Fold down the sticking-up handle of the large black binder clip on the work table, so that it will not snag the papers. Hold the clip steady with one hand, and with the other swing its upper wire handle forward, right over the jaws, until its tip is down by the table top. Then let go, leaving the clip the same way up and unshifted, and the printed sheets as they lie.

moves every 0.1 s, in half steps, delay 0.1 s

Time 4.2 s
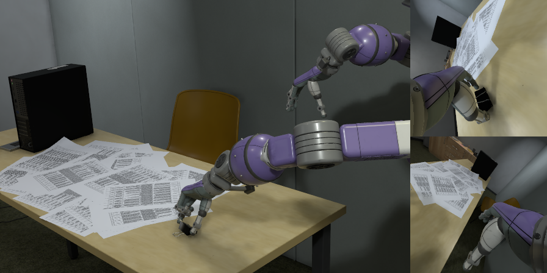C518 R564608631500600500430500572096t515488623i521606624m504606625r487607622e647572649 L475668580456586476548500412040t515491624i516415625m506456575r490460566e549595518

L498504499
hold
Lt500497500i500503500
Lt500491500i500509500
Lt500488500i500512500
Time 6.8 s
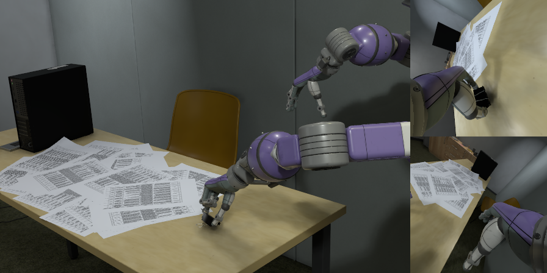C518 R564608631500600500430500572096t515488623i521606624m504606625r487607622e647572649 L495665584455586476548501412024t515481624i516428625m506455563r490457556e551594509

L599502520
L597502520
L595508519
L589510519499500497500
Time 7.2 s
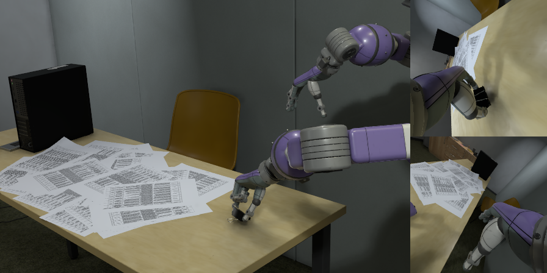C518 R564608631500600500430500572096t515488623i521606624m504606625r487607622e647572649 L514665588455586476548501412024t515481624i516428625m506455563r490457556e551594509

L575512516
L566512512
L550512508t502489499
L531512508
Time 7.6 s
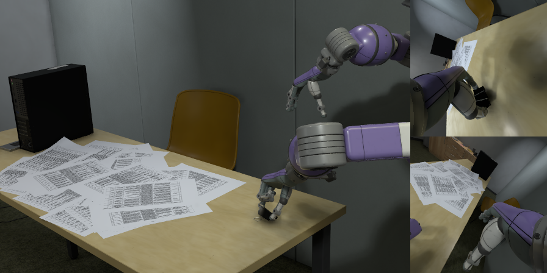C518 R564608631500600500430500572096t515488623i521606624m504606625r487607622e647572649 L531668592456587476548500412024t515481624i516428625m506455563r490457556e550594514

L516510504
L507508503e499512502
Le500510500
hold
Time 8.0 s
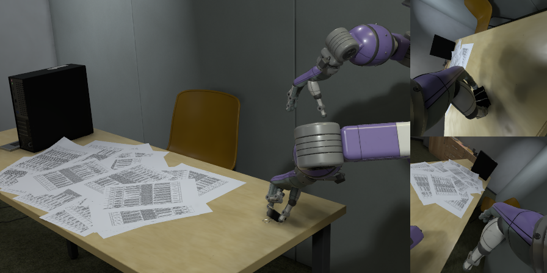C518 R564608631500600500430500572096t515488623i521606624m504606625r487607622e647572649 L536669593456587476548501412024t515481624i515428625m506455563r490457556e549596516

hold
L501502498t502479495i502520494m500500501r500500501
L501500498
Lt501493499i501507499
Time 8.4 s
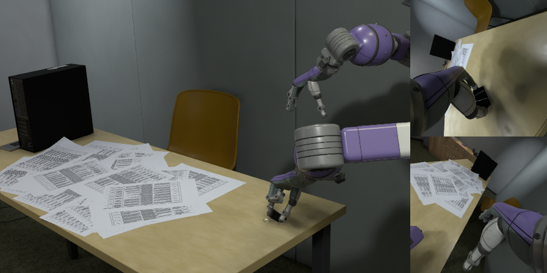C518 R564608631500600500430500572096t515488623i521606624m504606625r487607622e647572649 L536669593456587476548500412023t515480624i515429625m506455564r490457556e549596516

Lt500501500i501499500m500500499r500500499
Lt500502500i501498500m500500499r500500499
Lt499503500i500498500
Lt500503500i500497500
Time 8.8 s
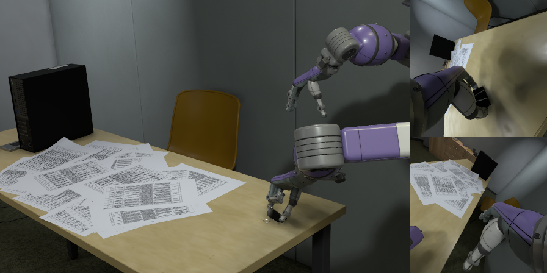C518 R564608631500600500430500572096t515488623i521606624m504606625r487607622e647572649 L536669593456587476548500412028t515484624i515426625m506455563r490457556e549596516

Lt500506500i500493500m500500502r500501502
Lt500509500i500487500m500501506r500501505
Lt500506500m500500506r500503506
Li500495500m500500506r500502506
Lm500500505r500501505
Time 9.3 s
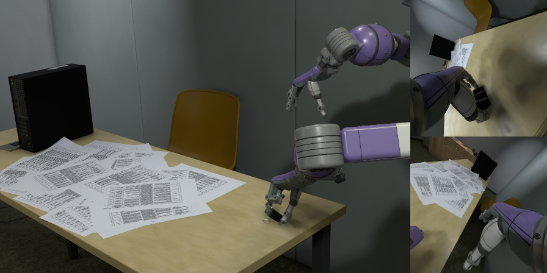C518 R564608631500600500430500572096t515488623i521606624m504606625r487607622e647572649 L536669593456587476548500412040t515491624i515415625m506456568r490459560e549596516

Li500501500m500501504r500500504
hold
Lm500500502
hold
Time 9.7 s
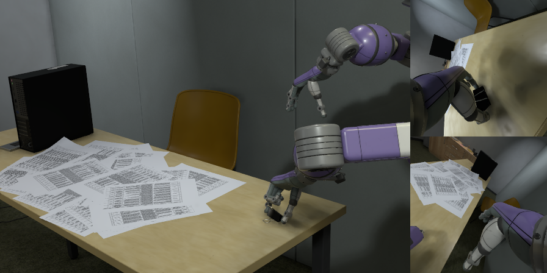C518 R564608631500600500430500572096t515488623i521606624m504606625r487607622e647572649 L536669593456587476548500412041t515492624i515415625m506456574r490460566e549596516

hold
L504494501t500503500i500497500
L507486505
L512474507t500503500
L518466509
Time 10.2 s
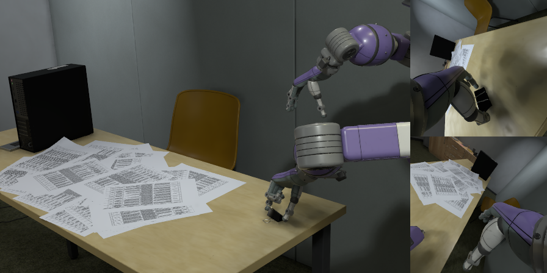C518 R564608631500600500430500572096t515488623i521606624m504606625r487607622e647572649 L538666594456587476548500412045t515494624i515412625m506456574r490460566e549594517

L521460512
L521458512
L516466508
L511476506
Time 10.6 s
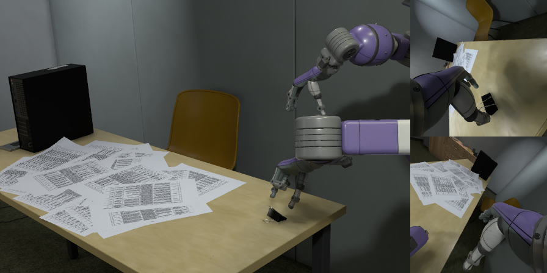C518 R564608631500600500430500572096t515488623i521606624m504606625r487607622e647572649 L542658596456587476548500412046t515495624i515412625m506456575r490460566e549590519

L505488504
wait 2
Li500499500
Lt511493502i501490499m500500505r500500501
Lt541472496i503475494m498489532r500501516
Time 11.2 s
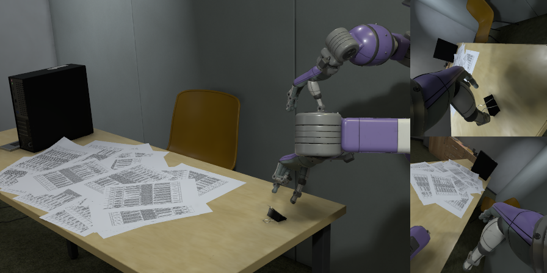C518 R564608631500600500430500572096t515488623i521606624m504606625r487607622e647572649 L543656596456587476548500412046t515495624i515411625m506456575r490460566e550589519

Lt555447480i507460483m497446550r497475548
Lt542429462i509459477m498403528r493424547
Lt502426452i508475484m500403494r493402517
Lt486451467i505489491r496424487
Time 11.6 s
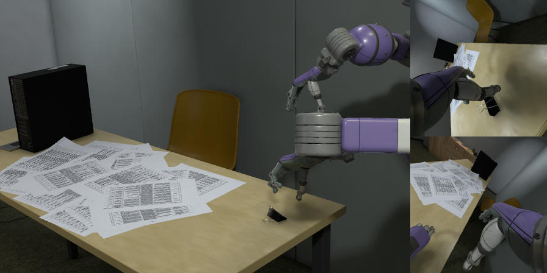C518 R564608631500600500430500572096t515488623i521606624m504606625r487607622e647572649 L543656596456587476548500412043t572446607i522371610m503406626r487435615e550589519

Lt483475482i502495494m501489492
Lt493495498i501499499m500507505r500490491
Lt495507509i502509508m500555521r501520512
Lt490515517i502524518m501596494r504577513
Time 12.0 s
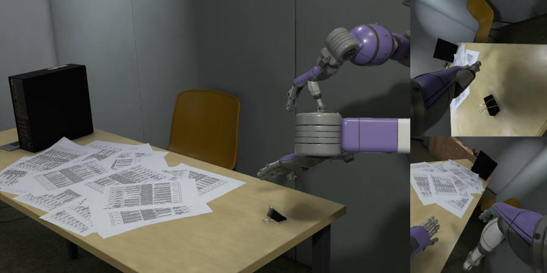C518 R564608631500600500430500572096t515488623i521606624m504606625r487607622e647572649 L543656596456587476548500412024t558398575i527360600m504358612r483360602e550589519

Lt481521517i502527518m501594455r507601475
Lt481515510i501519511m500552439r506574442
Lt485510505i500510505m500512460r503527446
Lt493503499
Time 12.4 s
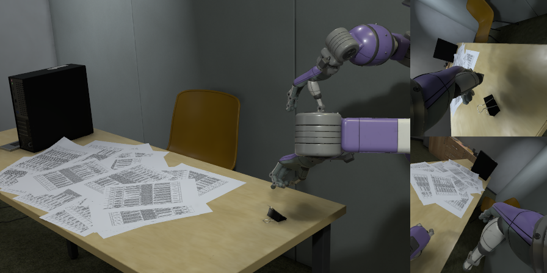C518 R564608631500600500430500572096t515488623i521606624m504606625r487607622e647572649 L543656596456587476548500412000t540416593i529386619m505460579r490462584e550589519

Lt498503501m500500496r500499494
Lr500500498
Rt518509502i501507497m500503500r500501500 Lt500502501
Rt548539497i502520490m500516497r499508497
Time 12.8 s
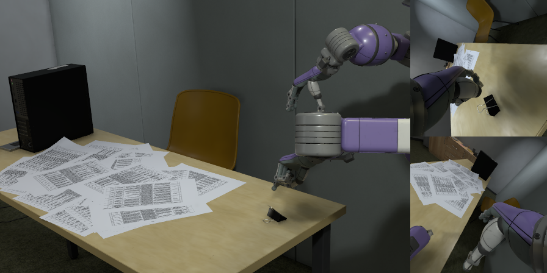C518 R564608631500600500430500572096t515488623i521606624m504606625r487607622e647572649 L543656596456587476548500412000t533421594i529390621m505460564r490463559e550589519

Rt559569479i504529482m500529491r498521491
Rt537588459i505531476m500537482r497526486
Rt499579455m501529481r496526482
Rt481550470m501515489r497516486
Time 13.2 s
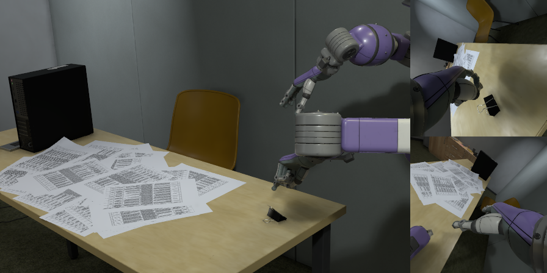C518 R564608631500600500430500572058t579567596i526637604m504642613r485630611e647572649 L542656596456587476548500412000t533422594i529390621m505460564r490463559e550589519

Rt484522487i501503496m500506494r498506495
Rt491505499i501499501m500493506r500499501
Rt493494509i502490509m500447522r501473517
Rt488487515i502483514m501401500r505420512
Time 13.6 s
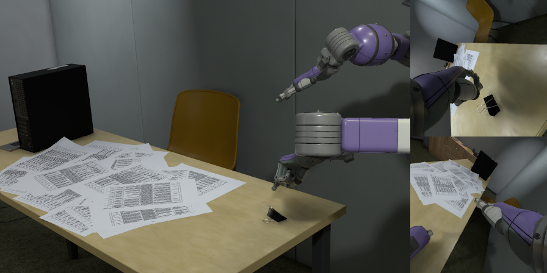C518 R564608631500600500430500572029t560601576i527640601m504650606r483641602e647572649 L543656596456587476548500412000t533422594i529390621m505460564r490463559e550589519

Rt480481516i502480514m501403457r507401472
Rt479484510i501485509m500444442r506430444
Rt486491503i501492504r503475449
Rt493498499
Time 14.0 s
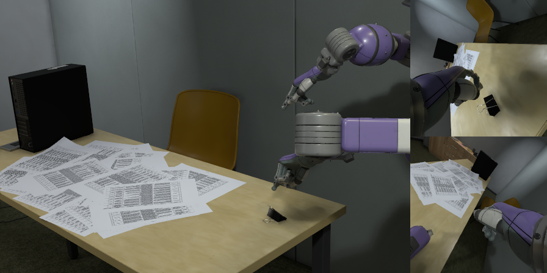C518 R564608631500600500430500572000t537582594i529613621m505540574r490537574e647572649 L543656596456587476548500412000t533422594i529390621m505460564r490463559e550589519

Rt498497500i500500499m500500494r500500494
R498502499m500501495r500501495 L501500498
R495508492496496499500t500498501 L500500494502502501500
R487516482492490499500i500503498 L499500485506504502500
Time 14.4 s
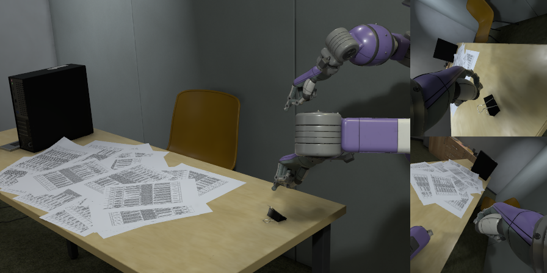C518 R564608631500600500430500572000t533579594i528608623m506540565r490537561e647572649 L543656596456587476548500412000t533422594i529390621m505460564r490463559e550590519

R477530470485482499500 L498500471509508504500
R471542459480478497500i501503498 L498502461511512504500
R468546456478476496500 L497502458511514504500
R466546455477474498500 L497500458512514502500
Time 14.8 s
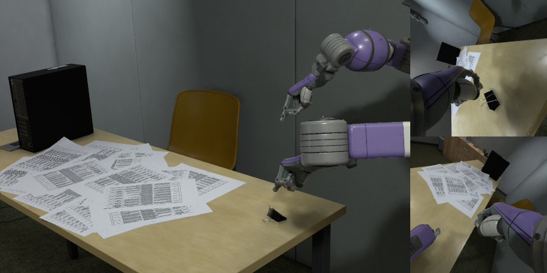C518 R558615623503599488421510560000t533578594i528607624m506540564r490538558e642579648 L542657590452587486542508409000t533422594i529390621m505460564r490463559e552593504

R465546457477474498500 L498500461514512503500
R464546459477476498500 L497500458513512505500
R462550458477476498500 L497502458511514504500
R463550456477474498500e470538472 L498500461511514504500
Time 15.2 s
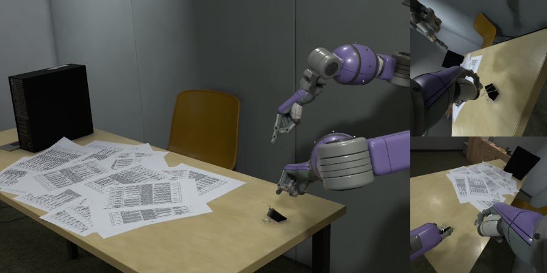C518 R551625613510596472411521541000t533578594i529606624m506540564r490538558e636589644 L541656581449586499532518407000t533422594i529390621m505460564r490463559e561598485

R461552457477474498500e468528465 L496500460514512503500
R460550459477476498500e466522455 L496502460514512503500
R458550458477476498500e459534440 L496502460513514505500
R459548461479476499500e456536424 L496502464511512504500
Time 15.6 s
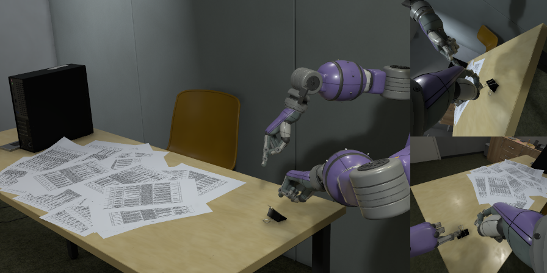C518 R544635604518590460407528522000t533578594i529606624m506540564r490538558e631593637 L541656574447584511523527406000t533422594i529390621m505460564r490463559e571602473

R469542469485482499500 L498502471508510501500
R478526479491488501500 L497500480506506500500
R490514492496494500500 L497500490504502501500
L499500497
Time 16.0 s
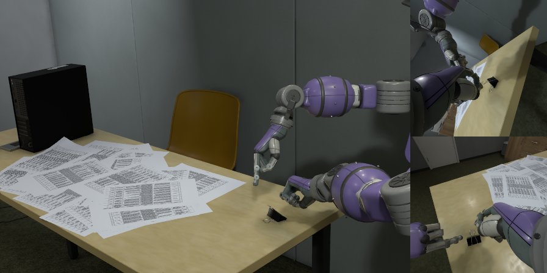C518 R537644596526584452405531503000t533578594i529606624m506540564r490538558e622599620 L540657567447582521515534407000t533422594i529390621m505460564r490463559e582605464

R499500502
hold
R500500500
R501510498 L499508504
R504520495 L497516507
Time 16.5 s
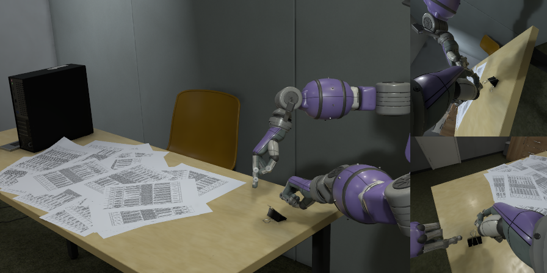C518 R537644596526584452405531504000t533578594i529606624m506540564r490538558e622600620 L540657568446582521515534407000t533422594i529390621m505460564r490463559e581605464

R508532490 L496524511
R511540489 L495528513500502500500
R511542487498502499500 L495530513
R513540488 L494530511
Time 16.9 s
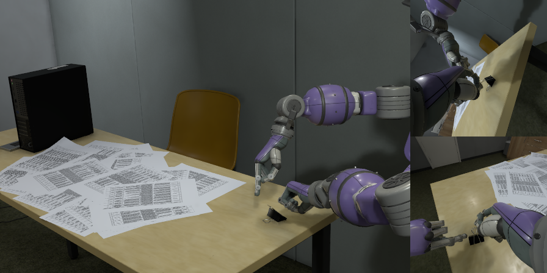C518 R539652594526584452405531504000t533578594i529606624m506540564r490538558e624605624 L539662570447582522514534407000t533422594i529390621m505460564r490463559e577605468

R512534490 L495526509
R510530491 L497522507
R507522492 L498518506499500497500
R507518494 L498514506
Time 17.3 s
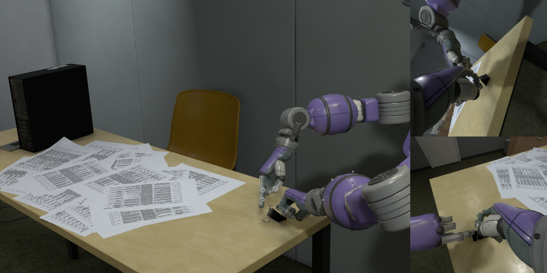C518 R541658592525584451405531504000t533578594i529606624m506540564r490538558e626608627 L538667572447582522514534407000t533422594i529390621m505460564r490463559e573605470

R503512497 L499510504
R503506499 L497506501
L498504499
R500502500
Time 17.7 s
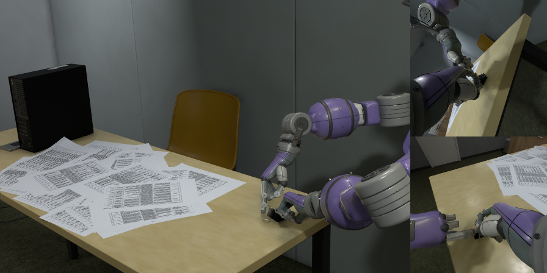C518 R542661591525584452405531504000t533578594i529606624m506540564r490538558e626610628 L538669573447582521515533407000t533422594i529389621m505460564r490463559e571604472

Li500502501
hold
Li500503501
hold
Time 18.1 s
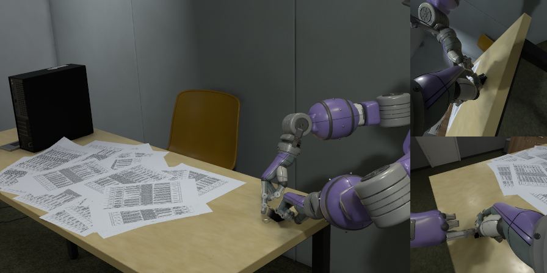C518 R542661591525584452405531504000t533578594i529606624m506540564r490538558e626610628 L538669573447582521514534407000t533422594i529389621m505460564r490463559e571604472

L500504500
hold
L498502499i500503501
hold
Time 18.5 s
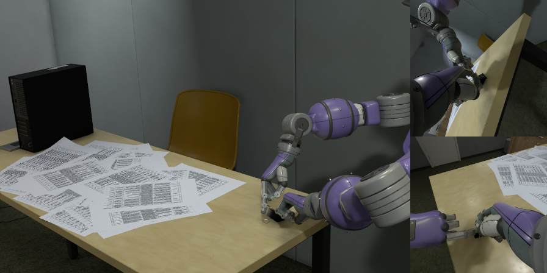C518 R542661591525584451405531504000t533578594i529606624m506540564r490538558e626610628 L538670573447582522514534407000t533422594i529389621m505460564r490463559e571604472

Li500504502
hold
hold
R514496508
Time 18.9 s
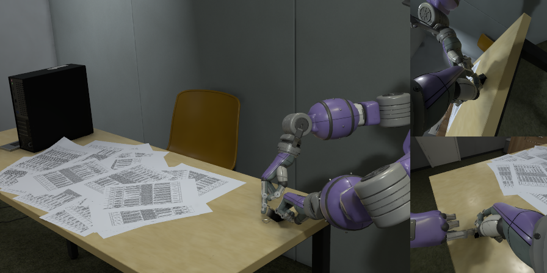C518 R542661591525584452405531504000t533578594i529606624m506540564r490538558e626610628 L538670573447582522514534407000t533422594i529389621m505460564r490463559e571604472

R529494515502498501500
R532488518i500503498 L500504500
R524482516i500503498
R523482513i500504498
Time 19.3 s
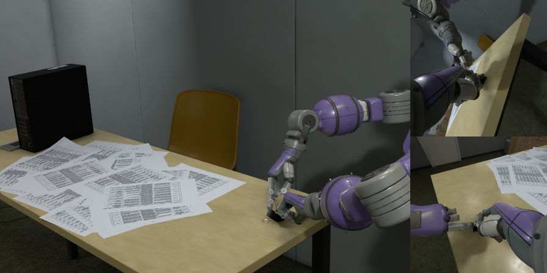C518 R547659594525584453405531504000t533578594i529606624m506540564r490538558e630610635 L538670573447582522514534407000t533422594i529389621m505460564r490463559e571604472

R525486514
R526492516 L498504499i500504501
R528498517
R527506514 Li500505501
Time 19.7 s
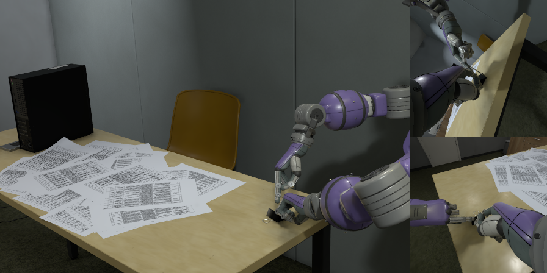C518 R553657597525584453405531504000t533578594i528606624m506540564r490538558e635608642 L538670573447582522514534407000t533422594i529389621m505460564r490463559e571604472

R527512514
R523516513
R521520512 L498504499i500505502
R515520510 Li500506502
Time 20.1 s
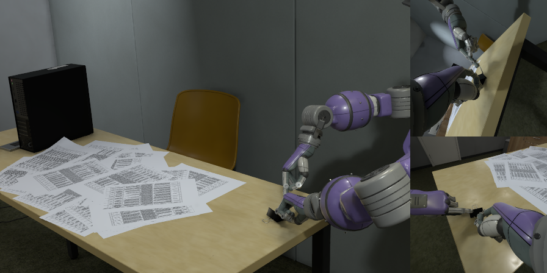C518 R559660600525584452405531504000t533578594i528606624m506540564r490538558e641610648 L538670573447582522514534407000t533422594i529390621m505460564r490463559e571604472

R512520507
R511522506
R507520505 Li500506503
R505518504
